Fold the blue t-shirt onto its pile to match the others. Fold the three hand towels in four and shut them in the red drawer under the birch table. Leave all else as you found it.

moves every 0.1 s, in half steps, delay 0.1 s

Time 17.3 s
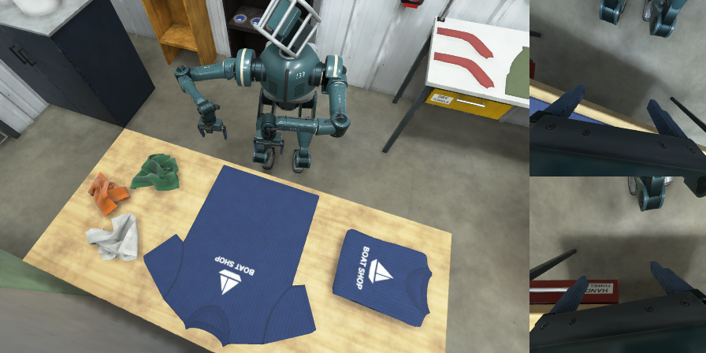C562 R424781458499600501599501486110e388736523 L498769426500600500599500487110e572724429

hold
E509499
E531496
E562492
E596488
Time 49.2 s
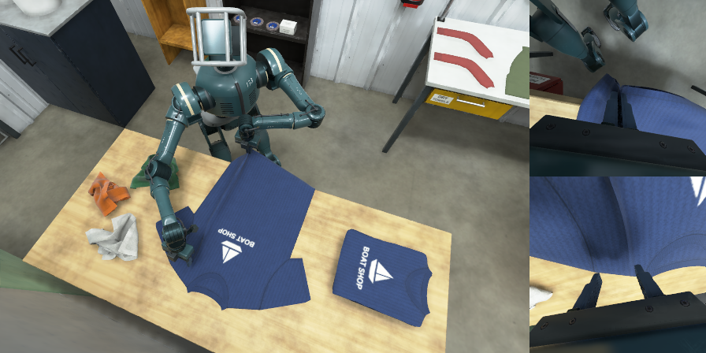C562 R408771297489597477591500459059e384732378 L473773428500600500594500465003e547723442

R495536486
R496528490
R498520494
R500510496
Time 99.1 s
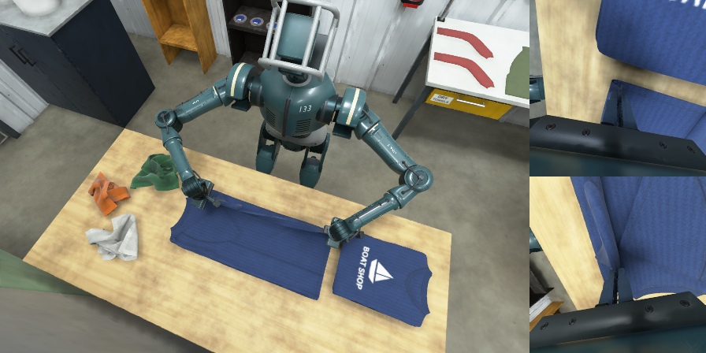C562 R432763360507597521467522408005e399702418 L563773323508598520467522408005e620698349

R487526471508500497500 L496508489508500497500
R490526472508500497500 L497508491508500497500
R491526474508500497500 L497508491508500497500
R489526474506500498500 L497510491508500497500
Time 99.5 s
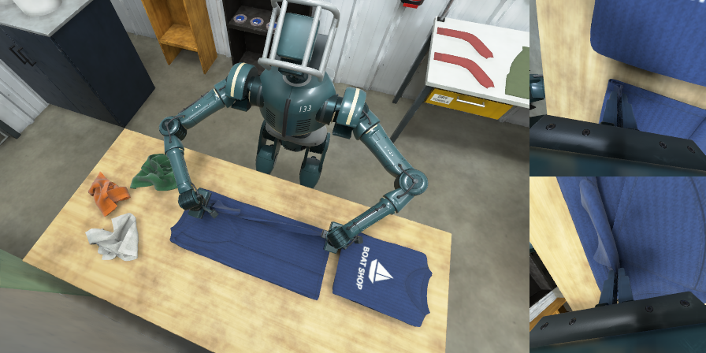C562 R430768354509596527467529410005e403705411 L562775321510596526468528410005e616700347

R489528474506500498500 L497510491509500497500
R489530476508500499500 L497512491509500497500e474502486
R493528479508500499500 L497512491508500497500
R493524481506500498500 L497510492506500498500
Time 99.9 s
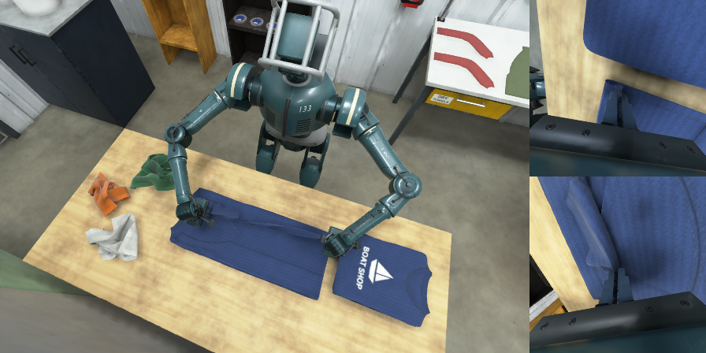C562 R428774349511594533468535412005e409707404 L561777319512594532468534412005e612701344

R493518488504498499500 L498508494504500499500
R495514491 L499506496504500499500
R498508494502500499500
hold
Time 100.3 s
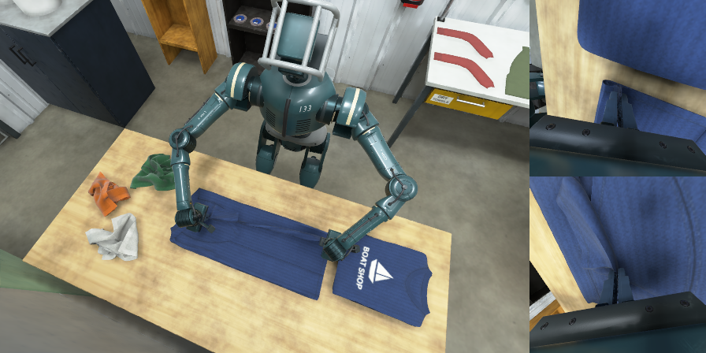C562 R427778346512593535469537413005e413709400 L561779318513593535469538413005e608702343

hold
hold
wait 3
R499498496
R495498493
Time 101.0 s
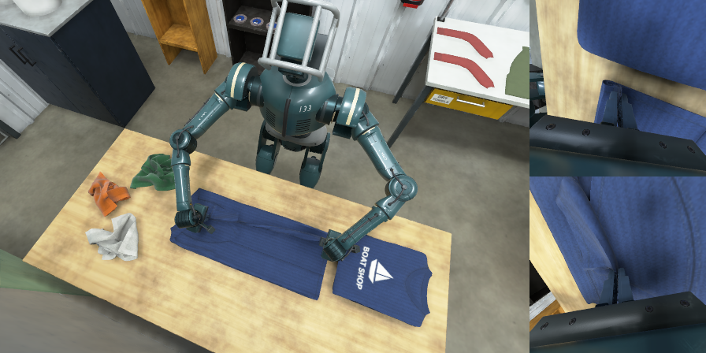C562 R427778346513593536468538413005e414710399 L561779318513593535469538413005e608702343

R497498491
R497498491498502501500
R497498492
R495498493
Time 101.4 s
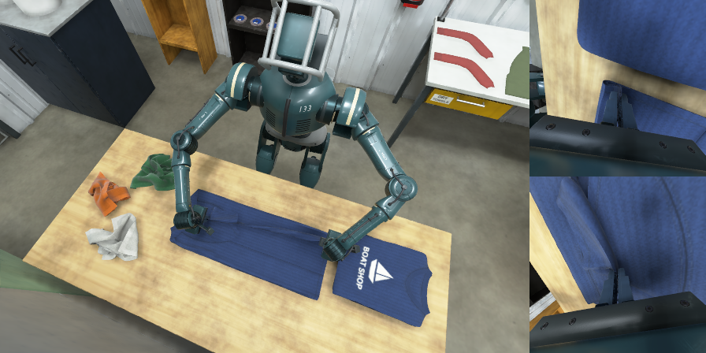C562 R426777344513593535468537413005e415709398 L561779318513593535469538413005e608702343

hold
hold
hold
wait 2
R498498494500500500507 L498500494500502500507
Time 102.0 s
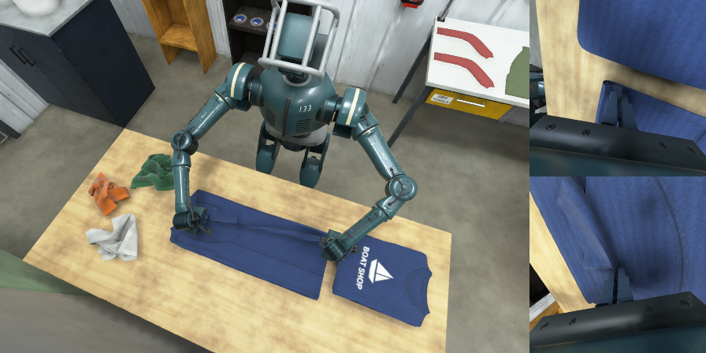C562 R426777344513593535468537413005e415709397 L561779318513593535469538413005e608702343

R497498491500500500518 L497496491500502500518
R496496489 L496494489
R496496489501500502515 L496494489500500500516
R496496489 L496496489
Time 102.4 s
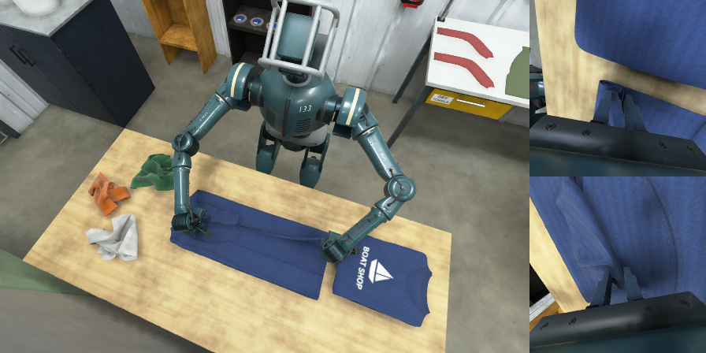C562 R425777342513593535468537413027e417709396 L560778316513593535468538413027e607702342

R496496489500498500514 L496496489499500498514
R496496489 L496494489
R496496489 L494494489
R497498492
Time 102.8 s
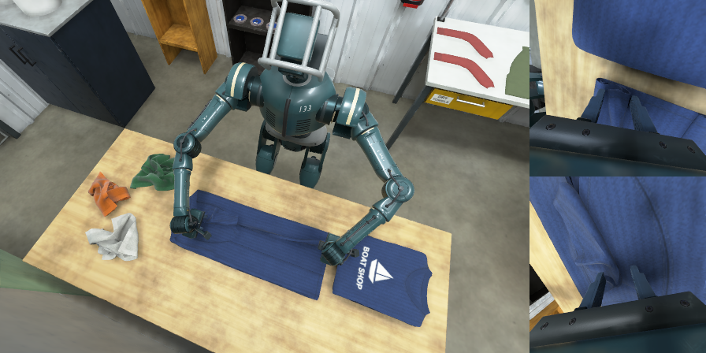C562 R424776339513593535468537413045e419708394 L559777314514593535468538413045e605702341

hold
L502500499
hold
hold
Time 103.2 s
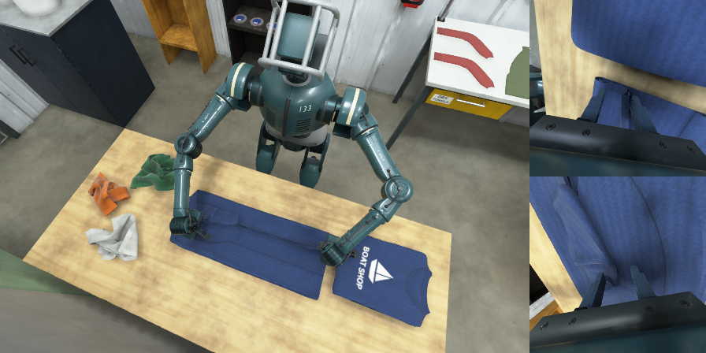C562 R424776339513593535468537413045e420708393 L559777313514593535468538413045e604702341

hold
R495498491498500501500 L497496491496502501500
R491492480494500502500 L491492482493502505500
R489486470489502504500 L487486471489500506500
R490480465485502505500 L486480467487500505500
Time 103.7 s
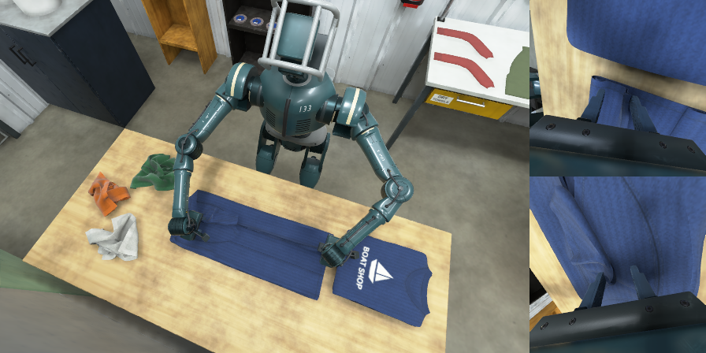C562 R423775336512594532468534412045e421707392 L558776311512594532467534412045e604701341

R492472471483500506500 L490472472483500506500
R496466482483500506500 L493468481482500509500
R500462494481500507500 L498462488482500509500
R506456498481500507500 L501458491481500507500
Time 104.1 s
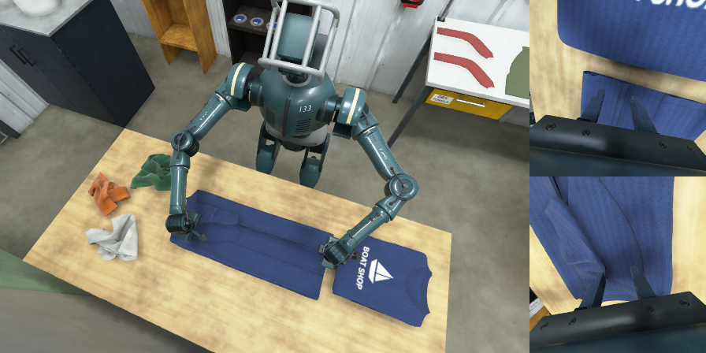C562 R421769331507598521466522409045e418704393 L556770305507598520466521409045e606699341

R509452501482500504500 L503456490481500507500
R513450506482500504500 L505454492483500506500e530472513
R515452512485500505500 L508454493485500505500
R517456517487500505500 L508458493487500505500
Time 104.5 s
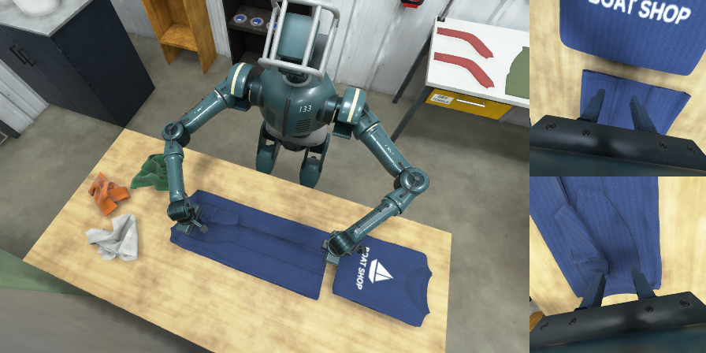C562 R423758332503600507465508407045e410700400 L557760303503600507465508407045e613694344

R514464516491500503500 L506468494491500503500
R511474513492500503500 L503476497492500503500
R507488508
hold
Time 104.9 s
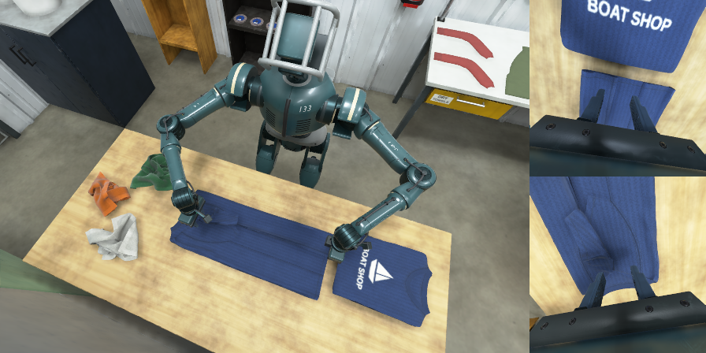C562 R426751335499600500465500406045e405697406 L558754302500600500465500406045e618691347

L500500500
hold
R500500500 L500500500
R501500504499504498500
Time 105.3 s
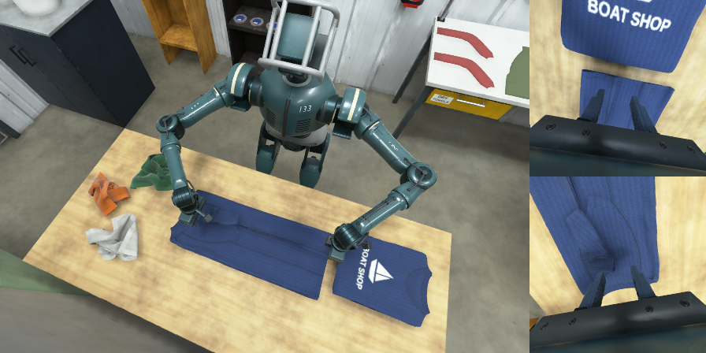C562 R426751335500600500465500406045e404697407 L558754302500600500465500406045e618691347

R505500507499512498500
R507500512500520500500
R508500516500524500497
R509502520500530500500
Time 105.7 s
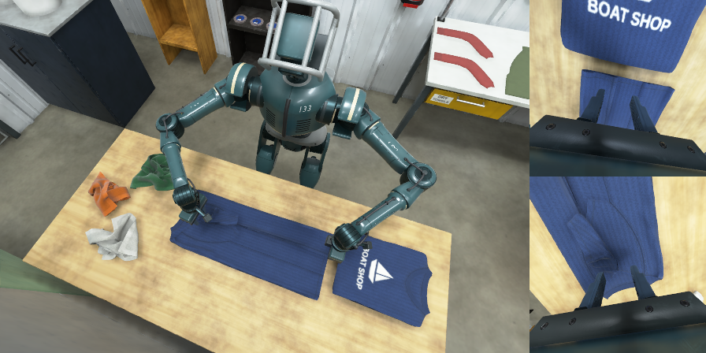C562 R427751337500600500455500410045e404697408 L558754302500600500465500406045e618691347

R512504521500534500500
R512504521500536500500
R510504522499536498500
R509506520499536498500
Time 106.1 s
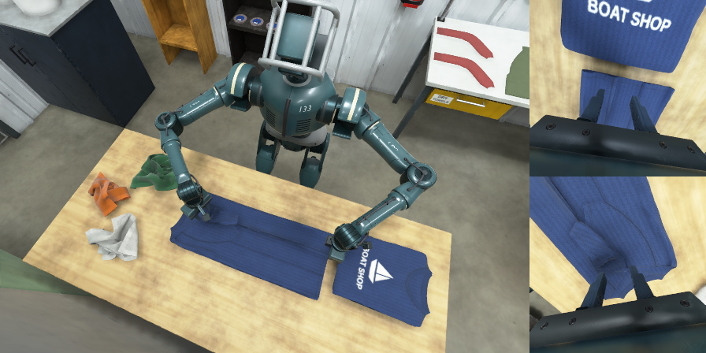C562 R429752341500600500435500424042e402698411 L558754302500600500465500406045e618691347

R511508517502536499497
R511508517502536499500
R509508518500536500500
R508508516500536500500
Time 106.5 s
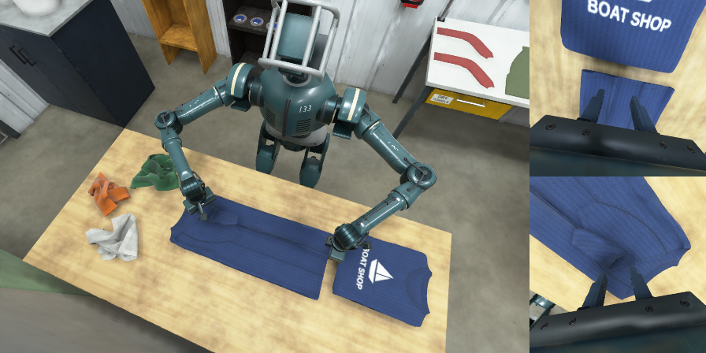C562 R431754345500600500417501444039e401699413 L558754302500600500465500406045e618691347

R507510514499536498500
R507512512499536498500
R507512512500536500497
R507512512500536500500
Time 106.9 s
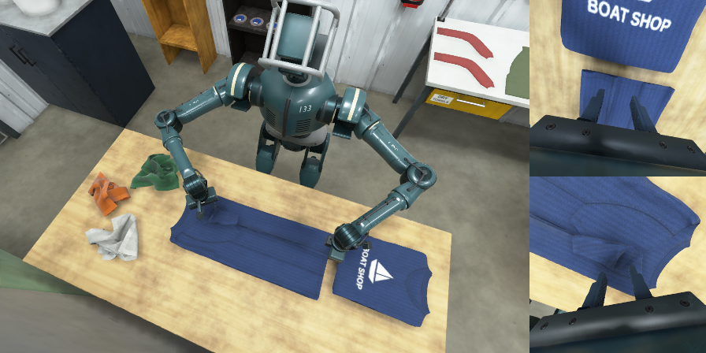C562 R433756348501600500405501468039e400700416 L558754302500600500465500406045e618691347

R506514511500536500500
R505514509500536500500
R503516508500536500500
R503516508500536500500e498500505
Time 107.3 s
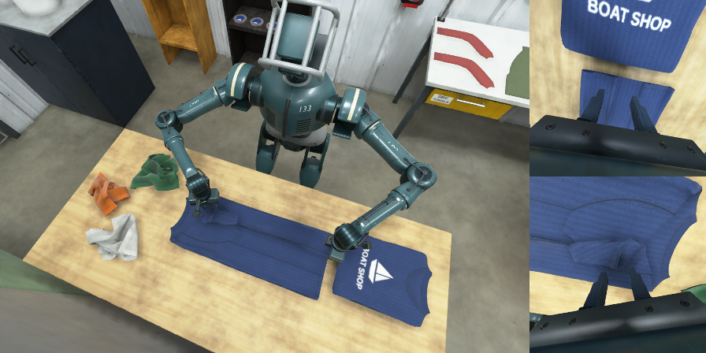C562 R434759350500600500400500494036e399702417 L558754302500600500465500406045e618691347

R503518508500536500497
R503518503499532498500
R501526504500528500500
R499538504500522500500
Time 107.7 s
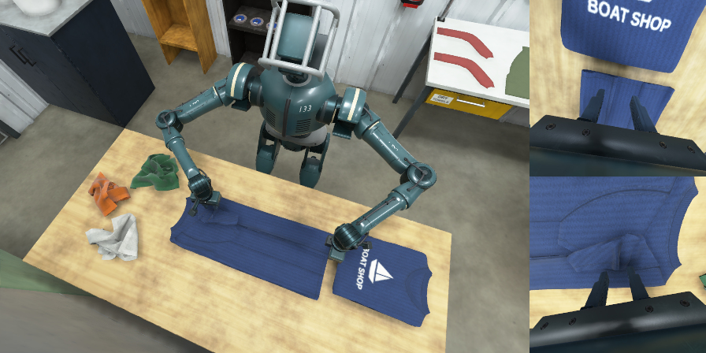C562 R435763351501600499402501519033e399703418 L558754302500600500465500406045e618691347

R501548504500516500500
R501552502500512500500
R502550499500510500500
R500540500500508500500
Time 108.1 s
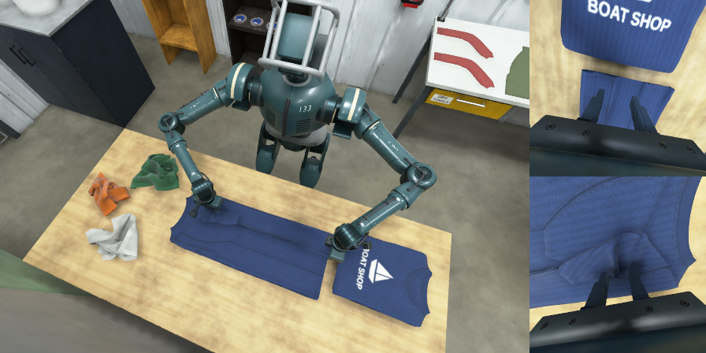C562 R434773352500600500405500531033e400707418 L558754302500600500465500406045e618691347

R501528502500506500500
R501514502
R500504500
hold
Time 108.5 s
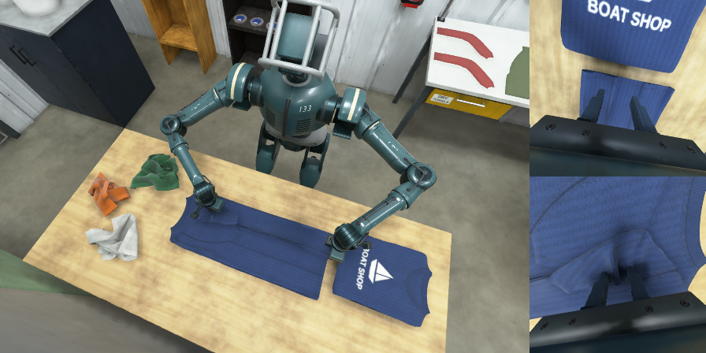C562 R435778352500600500406500534033e401710418 L558754302500600500465500406045e618691347

hold
R500500500
R500502500
R500504500500502500500
R500504500
R500504500
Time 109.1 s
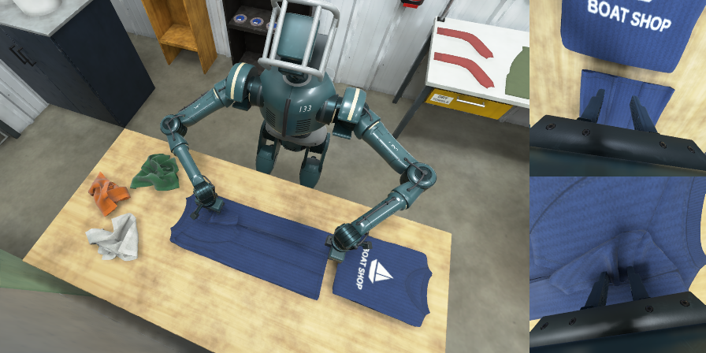C562 R435778352500600500406500535033e401710418 L558754302500600500465500406045e618691347

hold
hold
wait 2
R500500500500500500490
R500500500500500500490
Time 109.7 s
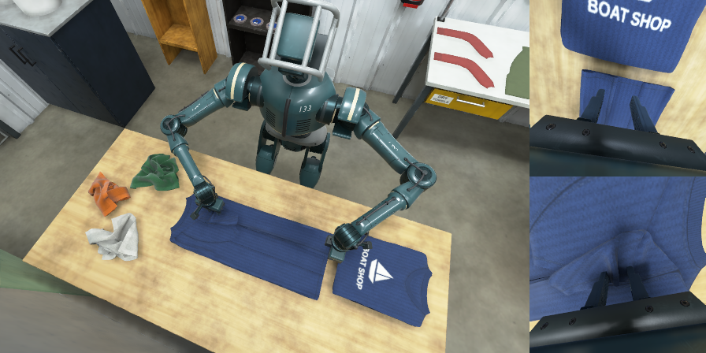C562 R435779352500600500406500535033e401710418 L558754302500600500465500406045e618691347

R500500500500500500490
R500500500500500500490
R500500500500500500490
R500500500500500500494
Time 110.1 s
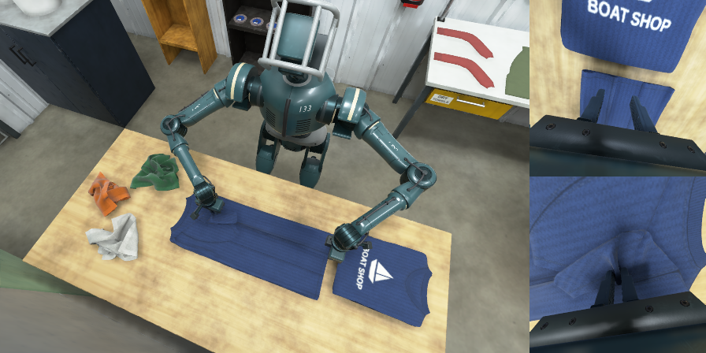C562 R435779352500600500406500535011e401710418 L558754302500600500465500406045e618691347

R500500500500500500495
hold
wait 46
R500494500502500499500
R499488498
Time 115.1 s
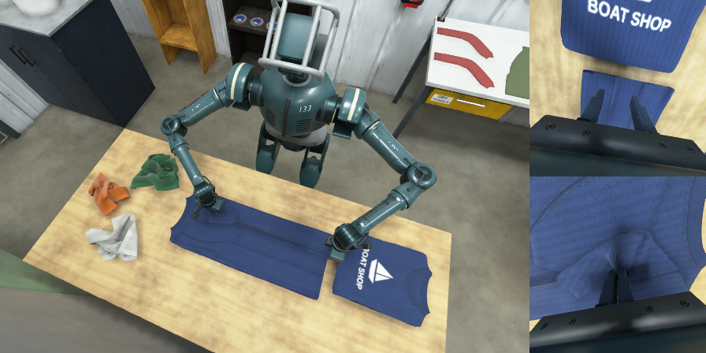C562 R435779352500600500406500535005e401710418 L558754302500600500465500406045e618691347

R498480494504500499500
R495474493506500498500
R496470489508500497500
R494468483509500497500
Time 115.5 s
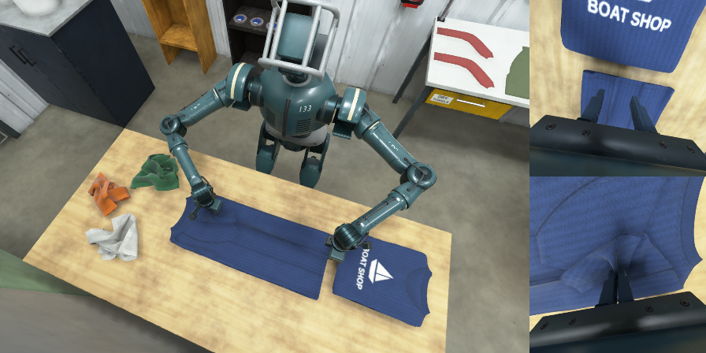C562 R434774351502600503406500535005e401709417 L558754302500600500465500406045e618691347

R493470479510500498500
R491472476508500499500
R492476471508500497500
R490478467508500497500
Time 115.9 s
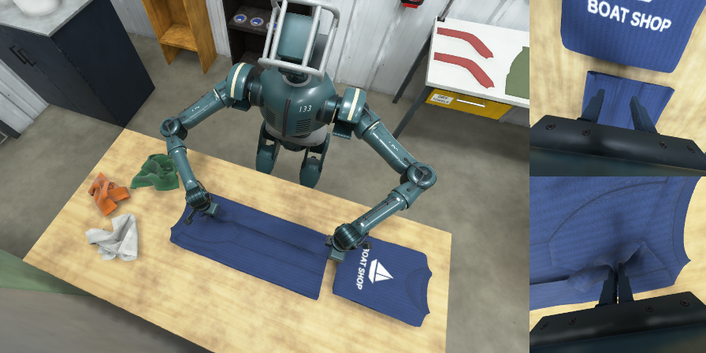C562 R433768347504599510406500535005e403706412 L558754302500600500465500406045e618691347

R490482465508500497500
R489486464508500499500
R490496465506500500500
R492502465504500499500
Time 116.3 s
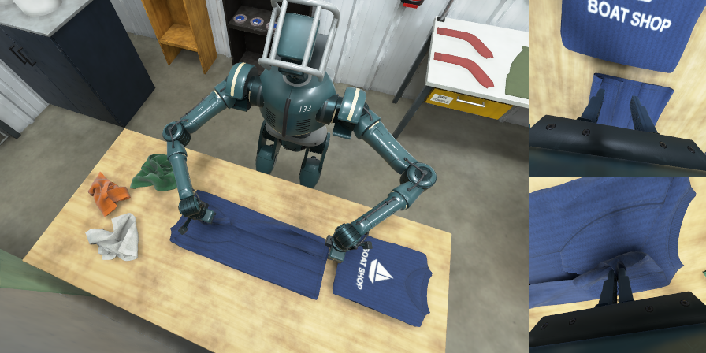C562 R431764339506599516406500535005e408705404 L558754302500600500465500406045e618691347

R490508465502500499500
R489514464502500499500
R490518465503500501500
R490520465503500501500
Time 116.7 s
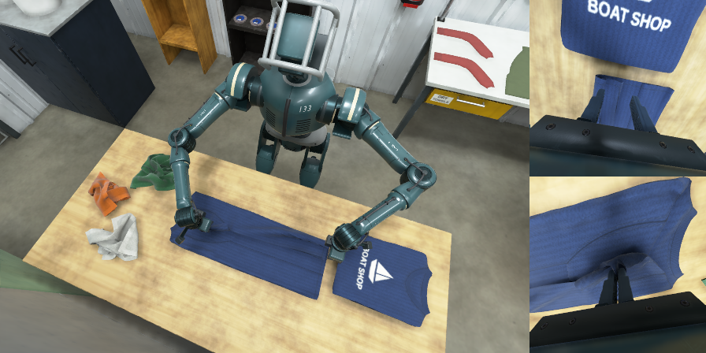C562 R429767332507598518406500535005e414705397 L558754302500600500465500406045e618691347

R490522467
R489524470498500501500
R491524474496500501500
R494520479494500502500
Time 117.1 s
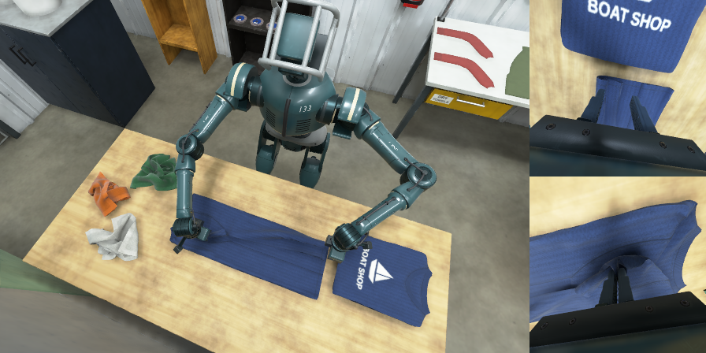C562 R427771325507598518406500535005e423706390 L558754302500600500465500406045e618691347

R496516482
R496512489
hold
R499502498498500501500
